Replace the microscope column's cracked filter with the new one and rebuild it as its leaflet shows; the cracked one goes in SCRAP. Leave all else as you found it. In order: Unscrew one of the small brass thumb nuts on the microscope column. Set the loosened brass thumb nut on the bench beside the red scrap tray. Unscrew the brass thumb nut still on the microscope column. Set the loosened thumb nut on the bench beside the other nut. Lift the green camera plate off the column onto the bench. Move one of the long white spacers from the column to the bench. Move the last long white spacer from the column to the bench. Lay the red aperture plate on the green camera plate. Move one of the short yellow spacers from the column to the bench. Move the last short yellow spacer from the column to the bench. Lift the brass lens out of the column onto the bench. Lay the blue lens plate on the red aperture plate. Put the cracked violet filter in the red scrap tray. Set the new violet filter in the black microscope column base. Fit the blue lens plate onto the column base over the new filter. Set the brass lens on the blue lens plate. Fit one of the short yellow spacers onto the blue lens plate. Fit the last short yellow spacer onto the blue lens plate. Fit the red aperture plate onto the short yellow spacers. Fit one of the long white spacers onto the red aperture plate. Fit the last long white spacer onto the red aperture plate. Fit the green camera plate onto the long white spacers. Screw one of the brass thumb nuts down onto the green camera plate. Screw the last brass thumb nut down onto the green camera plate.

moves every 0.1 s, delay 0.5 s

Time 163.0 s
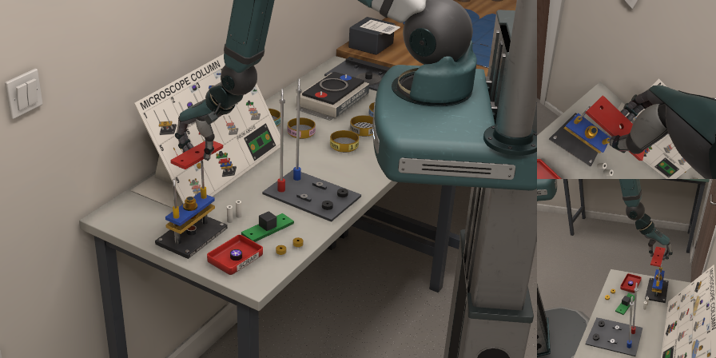C532 R452748678500600500419500559039t516518624i523572625m507572625e501614646

hold
R500500501501498500500
R499502501502497499500
R499503501
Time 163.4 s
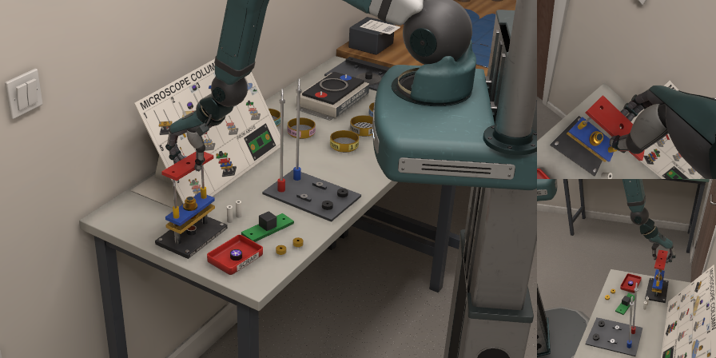C532 R450754678500600500418500558039t516518624i523572625m507572625e500618647

R500503500
R500503500
R500504500
R500505500
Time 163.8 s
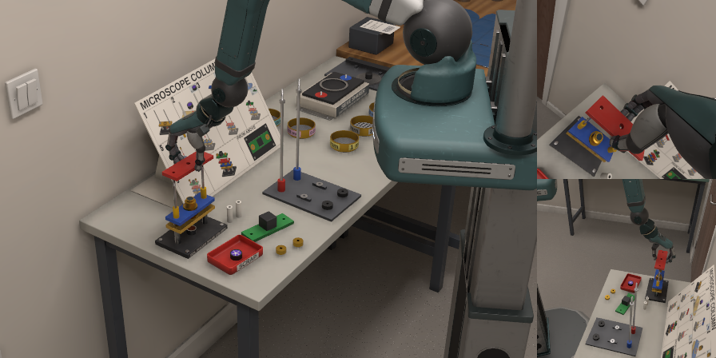C532 R450754678501600501417500556039t516518624i523572625m507572625e500619647

R500505500
hold
Rt500518496i500492499
hold
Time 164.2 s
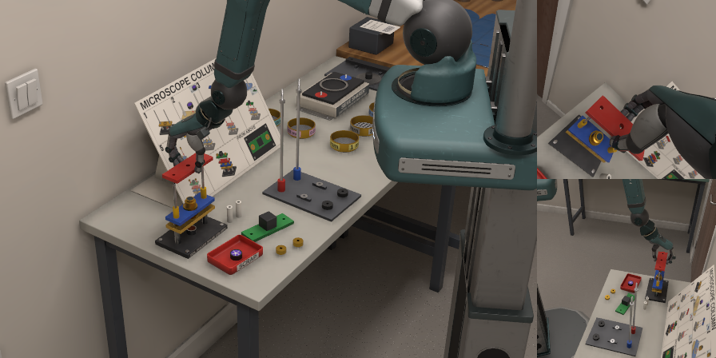C532 R449756678501600502417500556039t516518624i523572625m507572625e499620647

hold
R500508500
R500518500
R501530500
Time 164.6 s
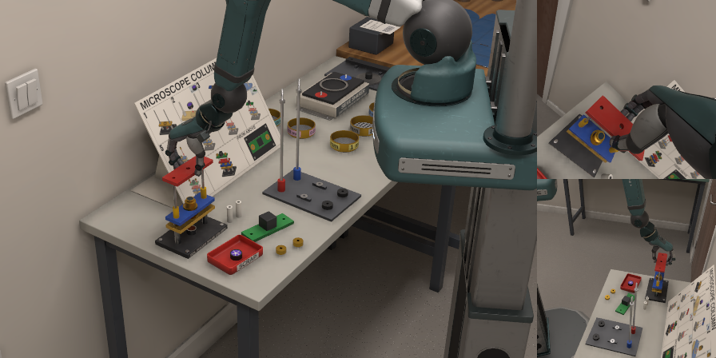C532 R449757678501600502417500556039t516518624i523572625m507572625e499621647

R500537500501499500500
R500534499
R500524499
R501512499500500500500
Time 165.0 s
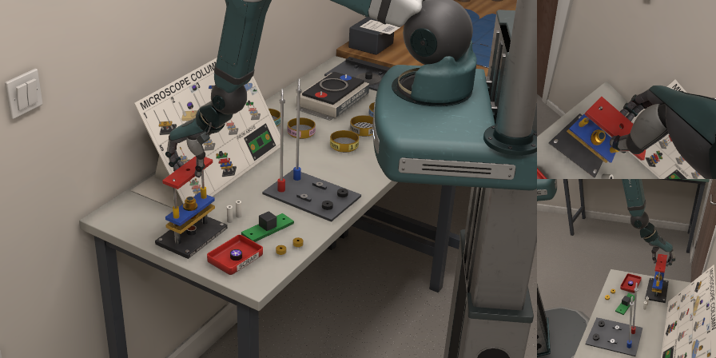C532 R449761678501600502417500556039t515518624i524572626m507572625e498625648

hold
R500500500
hold
Rt500514498i499494499m500493498
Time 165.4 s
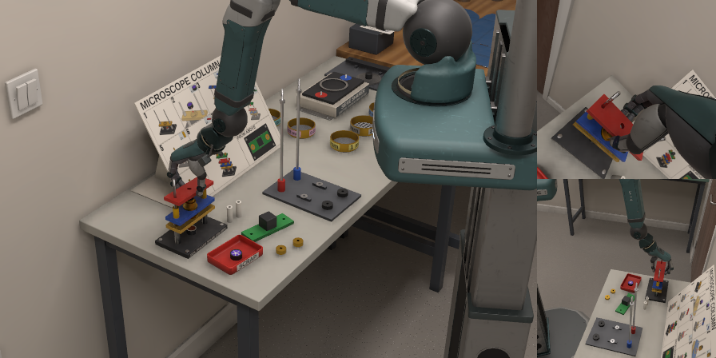C532 R449773678501600502416500555039t515518624i524572626m507572625e497637649

R500499499t500505500i500498500m500497500
R500498499t500499500i500501500m500501500
Rt500497500i500503500m500503500
R500496500t500495500i500505500m500505500
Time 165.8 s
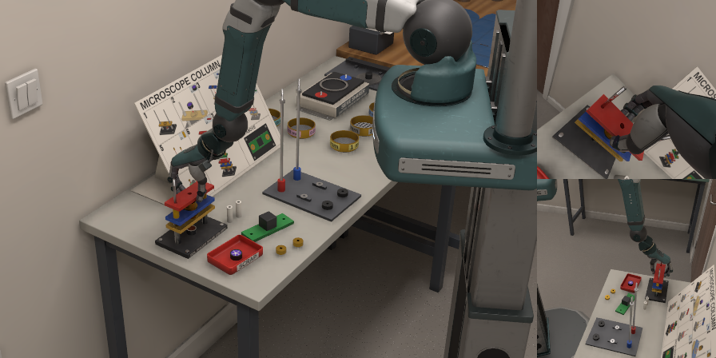C532 R450775678501600502417500555039t515518624i524572626m507572625e497638649

R500487500t500494500i500508500m500509500
R500475501t500497500i500506500m500506500
R504462502500501500500t499500500i500503500
R509453506500502500500t500501500
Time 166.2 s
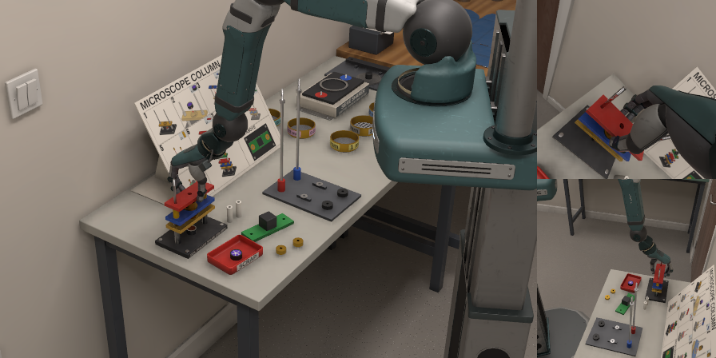C532 R450774678501600502417500555043t515516624i524574626m507574626e497638649

R518456513499505500500t500501500
R528467521499508500500
R536487527499511500500
R540505530499512500500
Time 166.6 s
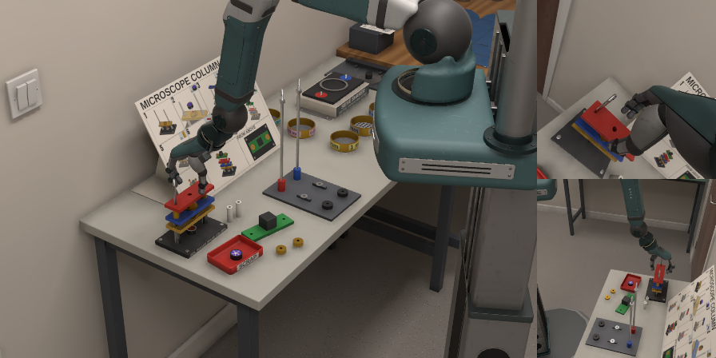C532 R450765678501600502417500555054t515512624i524581626m507581626e498629648

R539523529499511500500
R535535526499510500500
R527545520500508500500
R520550515500506501500
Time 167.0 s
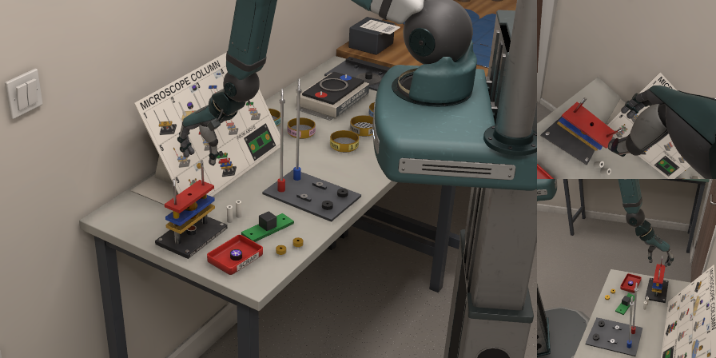C532 R462752687500600501424500565053t515513624i524581626m507581626e505615652

R513554509
R508553506501502500500
R504544503
R502531501
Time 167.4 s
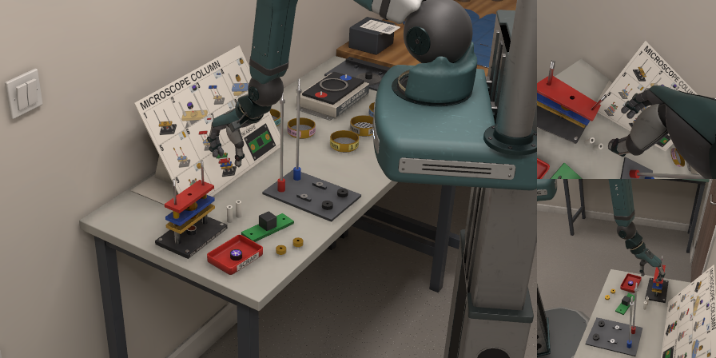C532 R475767696500600500434500575053t515513624i524581626m507581626e510626661

R501517500
R500506500
R500500500500500500500
hold
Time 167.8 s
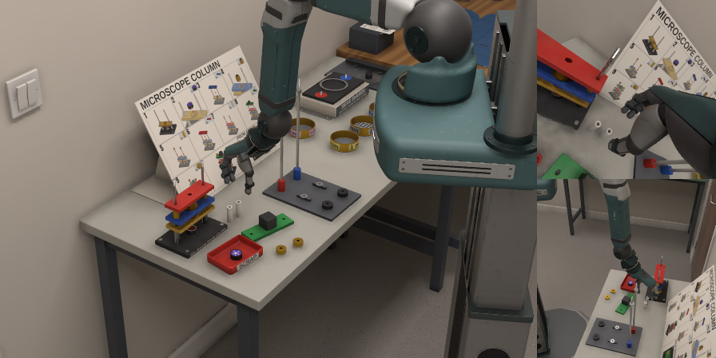C532 R478785698500600500436500577053t515513624i524581626m507581626e511646665

hold
hold
R498507501t500505500i500495500m500494500
R497513501
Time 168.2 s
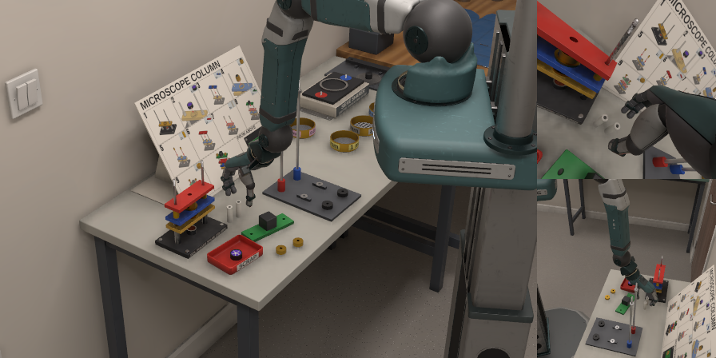C532 R478790698500600500436500576053t515513624i524581626m507581626e511651665

R498517500t500505500i500494500m500494500
R499516500t500504500i500494500m500495500
R500511500t500504500
Rt500504500
Rt500508499i499495499m499495499
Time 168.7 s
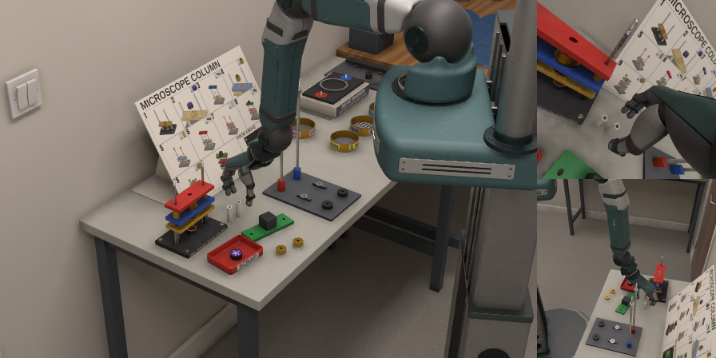C532 R478791699500600500436500576049t515515624i524579626m507578626e511653664

Rt500502500i500500499m499500500
Rt500504500i500494500m500494500
Rt500503500
Rt500504500m500494500
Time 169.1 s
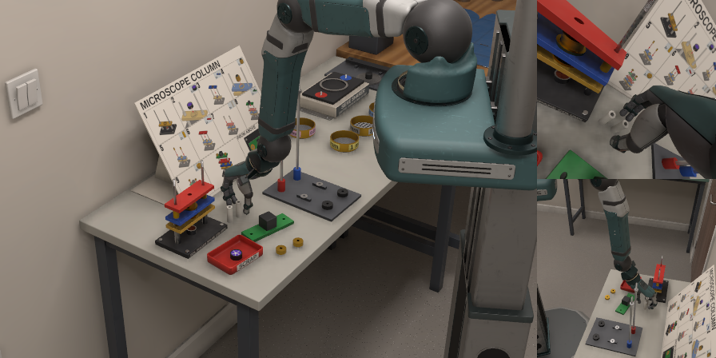C532 R477797699500600500435500576037t515520625i524572626m507572626e512658664

Rt500504500i500494500m500494500
Rt500504500i500494500m500494500
Rt499504500i500494500m500494500
Rt499504500i500493500m500494500
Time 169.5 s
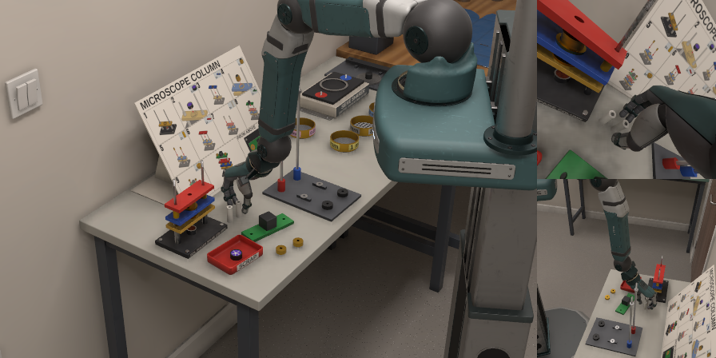C532 R477797699500600500435500576027t516525624i524567626m506567626e512658664

Rt500504500i500494500m500494500
Rt500504500i500493499m500494499
Rt500505500i500494499m500494499
Rt500503499i499498499m500499499
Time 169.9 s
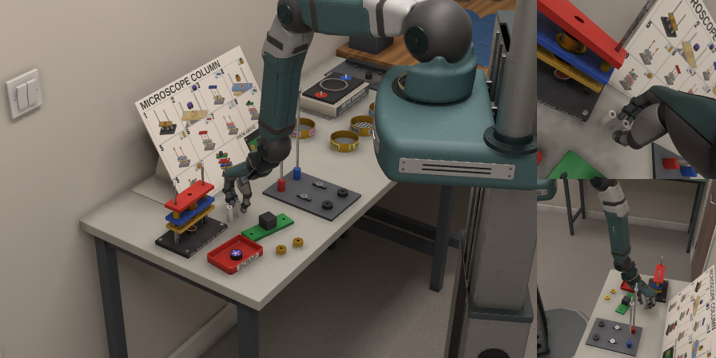C532 R477797699500600500435500576015t516530624i524560626m506560626e512658664

Rt501508498i498497499m500498499
Rt501511496i498496498m499497497
Rm499496498
R500498500t501511497i499493498m499494498
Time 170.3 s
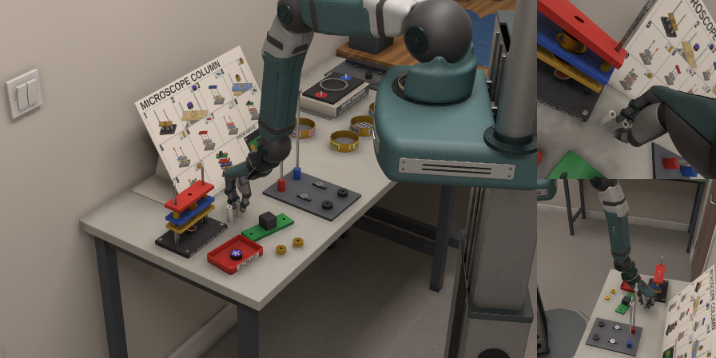C532 R477797699500600500435500576007t515533625i525554626m506554626e512658664

R500488500m500494498
R500476500
R499461499
R498451498500499500500
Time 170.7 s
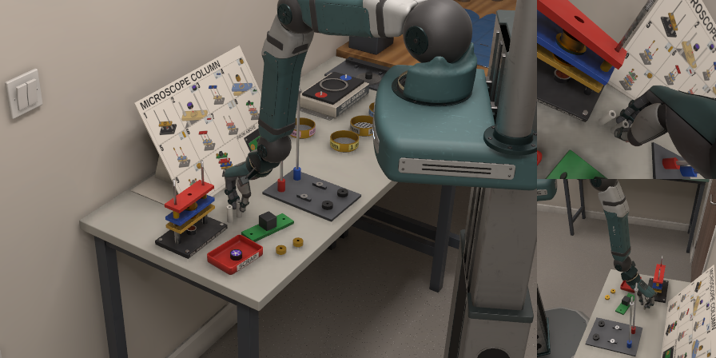C532 R477797699500600500435500576005t515534624i524554626m506554625e512658664

R495444497
R492444495500498500500
R488445493500497500500
R484447491500496500500
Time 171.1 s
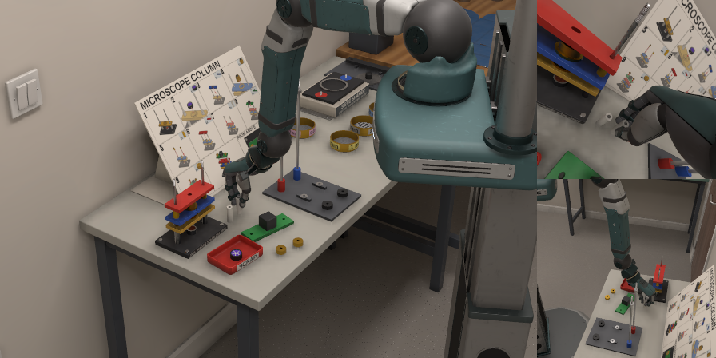C532 R477790699500600500435500576004t515534624i525554626m506553625e511649664

R478450488500495500500
R472456484500493500500
R468467482500493500500
R468479482500493501500
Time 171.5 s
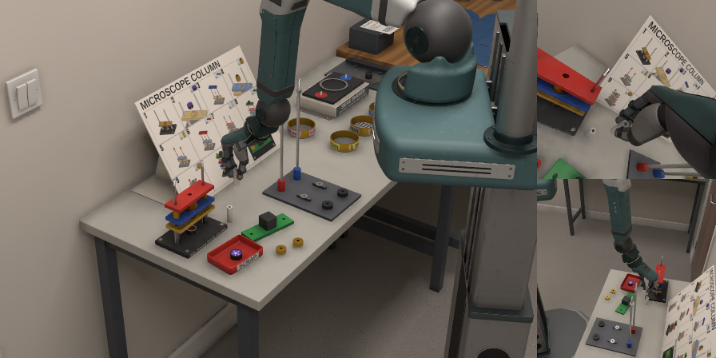C532 R474765697499600501433499575004t515534624i525553626m506553625e510627662

R477495487500495501500
R488507493
R495509497500499500500
R498505499
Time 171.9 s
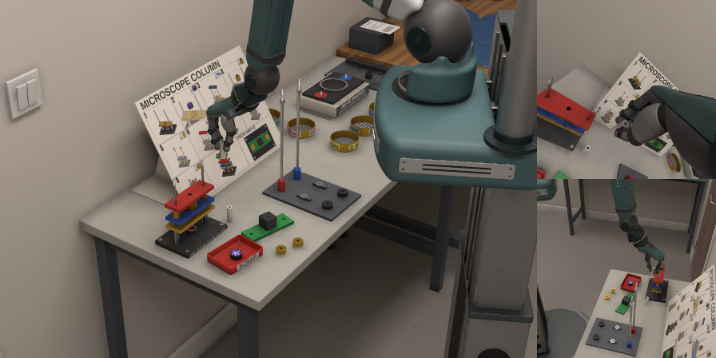C532 R466748692499600501428498569004t515534624i525553626m506553625e509611654

hold
R500500499
hold
hold
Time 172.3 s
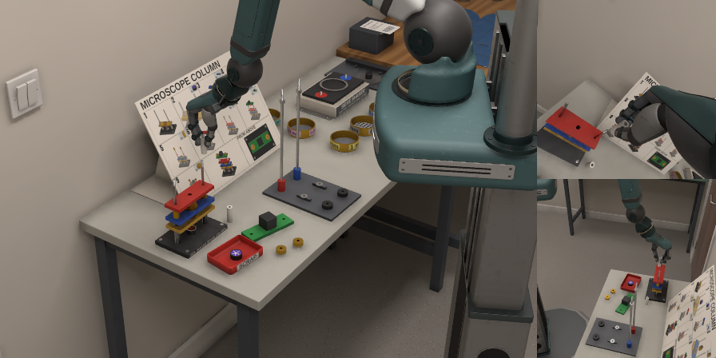C532 R457747688498600501424498565004t515534624i525553626m506553625e506612651

R499503501
R498505502
R498505501
R499503500
R500502500t502511496i498493497m500496498
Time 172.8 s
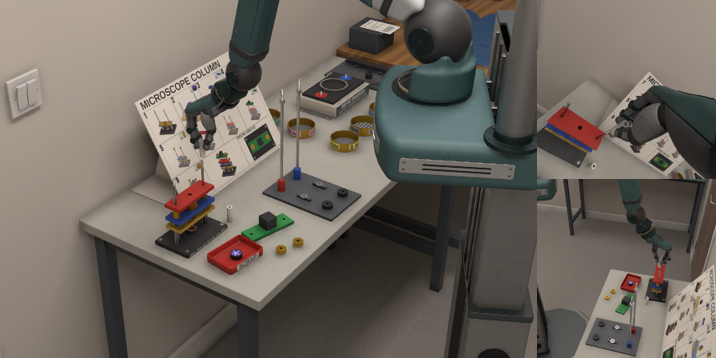C532 R457747688498600501424498565004t515534624i525553626m506553625e506613651

R500502500
R500503500500501501500
R501506500500502502500
R502512500500502503500
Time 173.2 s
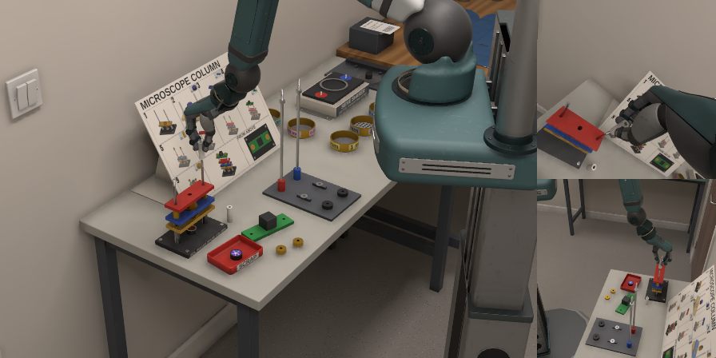C532 R457749688498600501424498565004t515534624i525553626m506553625e505614651

R501518500500502503500
R500527500
R501533500
R501531500
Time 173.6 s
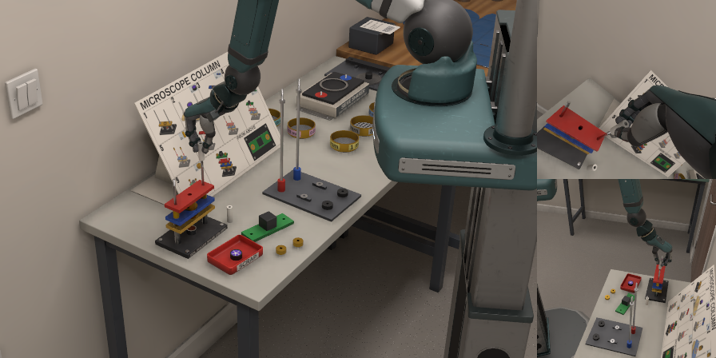C532 R457750688497600501424497566004t515534624i525553626m507553626e505616652

R500522500
R500511500
hold
hold
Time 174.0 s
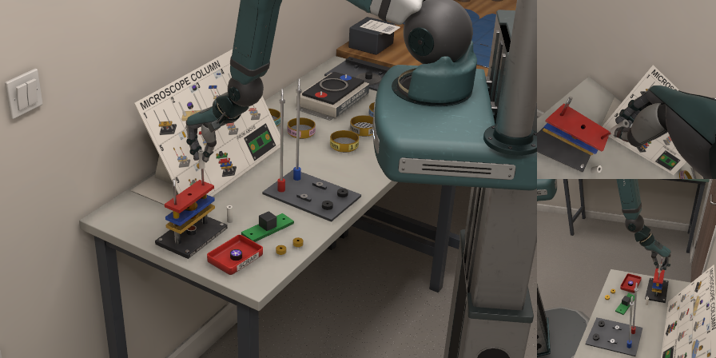C532 R457759688495600501426495567004t515534624i525553626m507553625e503625654

hold
R500499500t501505499i499497499m500498499
R500498500t499500500i500499500m500499500
R500498500t500498500i500502500m500502500
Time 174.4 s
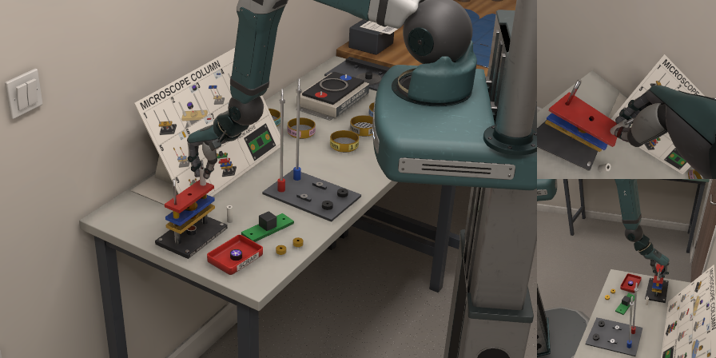C532 R457767688495600502426495567004t515534624i525553626m507553625e502631654

R500496500t500496500i500504500m500504500
R500488500t500490499i500514499m500514499
R501476500t500489500i499515499m500515499
R501464500500500500500t500495500i499510500m500510500
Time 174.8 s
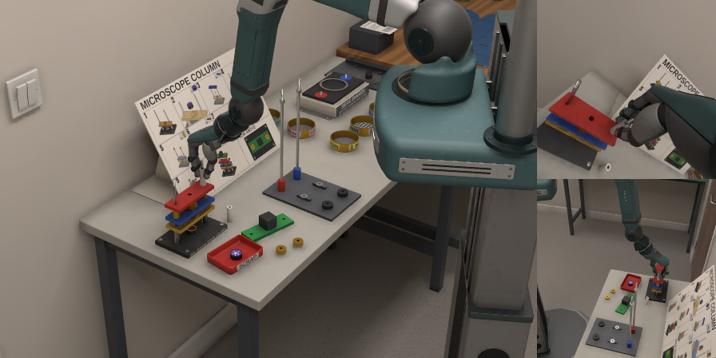C532 R457766688495600502426495567005t515533624i525554626m507554626e502631654

R504460501t500501500i499503500m499503500
R511474504500502499500
R519495507499503498500t500502500
R525520509499503497500m500499500
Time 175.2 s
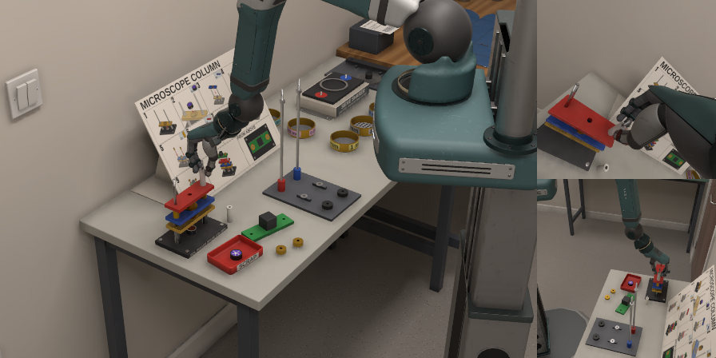C532 R457761688495600502426495567025t515525624i525565625m507565625e503626654

R527538509499503497500
R523549508499503497500
R516554506499502498500
R510556504500502499500
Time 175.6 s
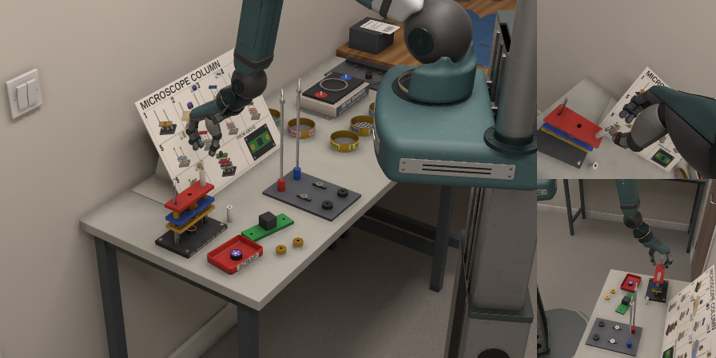C532 R461751689496600502428496569028t515526624i524568625m506568625e507616654

R506554502500501500500
R503544501
R501532500
R501517500
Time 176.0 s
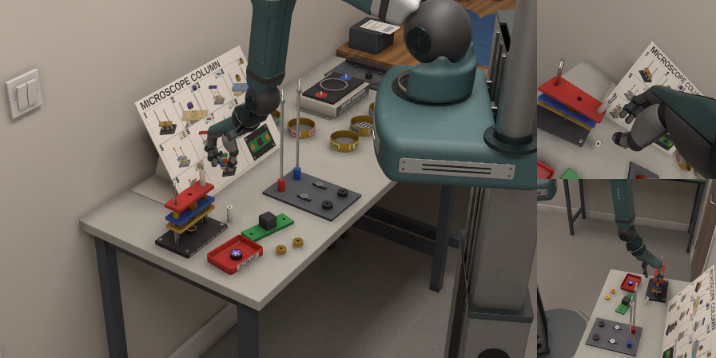C532 R470769692500600500430500572027t515526624i524568625m506568625e507631660

R501506500
R500500501
hold
hold
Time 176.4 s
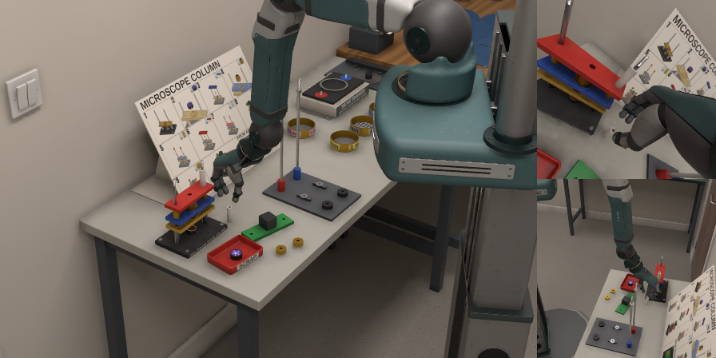C532 R472788693500600500431500572027t515526624i524568625m506568625e507649661

hold
R500507501
R500514501
R501517501
R501515501
R501510501
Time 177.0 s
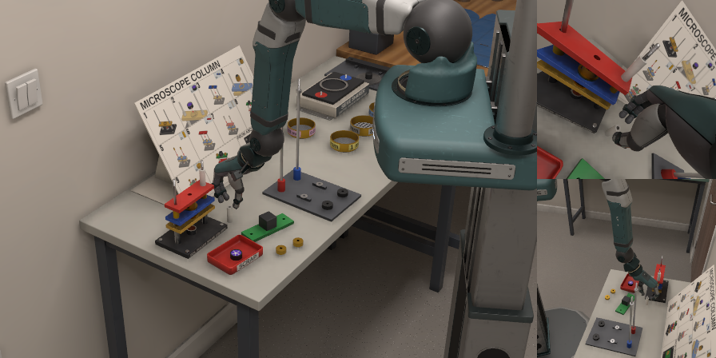C532 R472789693500600500431500572027t515526624i524568625m506568625e507651661

hold
hold
hold
Rt500504500i500496500m500496500
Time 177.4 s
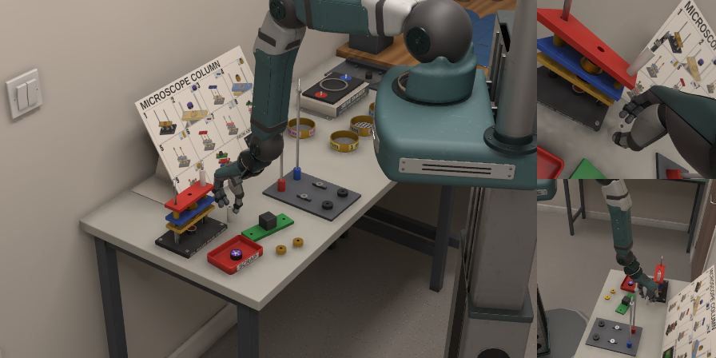C532 R472795693500600500431500572027t515526624i524568625m506568625e508657661

hold
Ri500496500m500496500
Rt500503500i500496500m500495500
Rt500503500i500496500
Ri500496500m500495500
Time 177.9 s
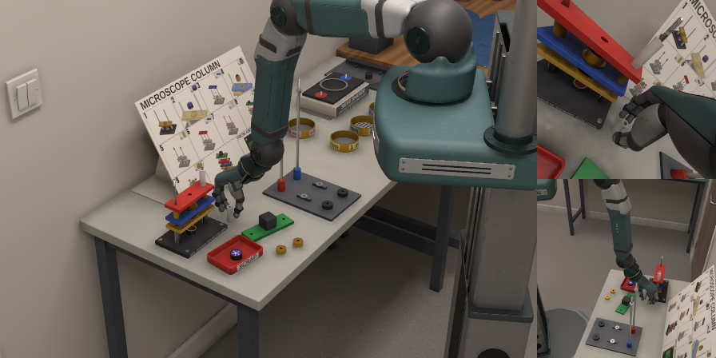C532 R472796693500600500431500572024t515527624i524566625m506566625e508658661

Rt500503500i500495500m500495500
Rt500503500i500495500m500495500
Rt500503500i500495500m500495500
Rt500504500i500495500m500495500
